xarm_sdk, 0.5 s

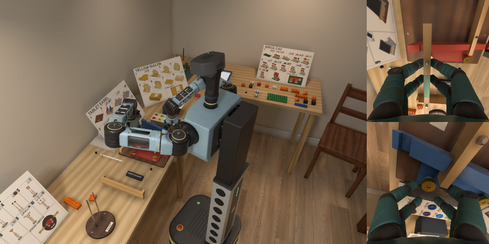R 416 -177 51, 15 -22 -96, 81 59 0, 38, tips 19 -26 130, 19 28 131, -19 20 131, -19 -20 130. L 484 119 162, 4 1 -100, -97 -26 -4, 5, tips 19 9 130, 19 -12 131, -19 -12 130, -19 9 130. Base. Camera -407 903 1212, 43 -64 -64, -82 -57 1
right.set_servo_cartesian([416.0, -176.9, 50.7, -179.8, 15.2, 125.9])
right.set_gripper_position(291)
right.move_thumb(18.7, -26.3, 130.3)
right.move_index(18.6, 28.1, 130.8)
right.move_middle(-18.6, 20.5, 130.6)
right.move_ring(-18.6, -20.1, 130.4)
left.set_servo_cartesian([484.3, 118.9, 162.1, -177.9, -0.2, -75.1])
left.set_gripper_position(36)
left.move_thumb(19.4, 9.2, 129.8)
left.move_index(18.6, -11.7, 130.8)
left.move_middle(-18.6, -12.0, 130.1)
left.move_ring(-18.6, 9.0, 130.0)
base.move(0.0, 0.0, 0.0)

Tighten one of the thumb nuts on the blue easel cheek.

right.set_servo_cartesian([409.8, -180.2, 50.5, -179.7, 15.2, 103.7])
right.set_gripper_position(246)
right.move_thumb(18.2, -24.2, 130.8)
right.move_index(18.6, 24.2, 130.8)
right.move_middle(-18.6, 24.3, 130.7)
right.move_ring(-18.6, -24.1, 131.4)
left.set_servo_cartesian([484.2, 118.8, 162.3, -177.8, -0.2, -75.1])
left.set_gripper_position(0)
left.move_thumb(18.8, -18.4, 112.2)
left.move_index(16.6, 29.3, 98.8)
left.move_middle(-20.6, 27.0, 100.1)
left.move_ring(-20.6, -29.0, 99.0)
